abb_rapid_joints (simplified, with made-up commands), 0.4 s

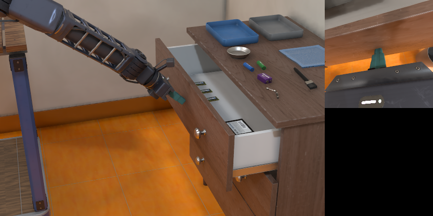R joints -30 82 51 92 31 -20 85, 453 752 78, -1 73 -69, 100 1 -1, 0. Camera 1996 275 907, -85 23 -47, 27 96 -2
MoveAbsJ [-29.8,82.2,51.4,92.3,30.6,-20.0,85.1], v10, fine, tool0;
g_MoveTo 0.0;

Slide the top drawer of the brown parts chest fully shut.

MoveAbsJ [-41.7,81.4,44.6,76.7,40.8,-11.7,83.6], v300, fine, tool0;
g_MoveTo 0.3;
